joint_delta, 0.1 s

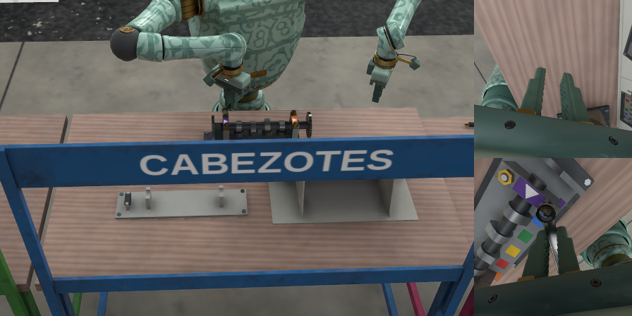R joints 107 49 -100 131 -117 100 106, 358 -178 157, -1 1 -100, -82 -57 0, 11. L joints 123 43 -120 97 -99 91 -114, 504 244 184, -1 -1 -100, 71 -70 0, 20. Torso joints 331. Base. Camera 1720 -679 1359, -66 26 -70, 35 94 1

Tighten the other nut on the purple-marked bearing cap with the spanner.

R501499501499502501498489 B500500500
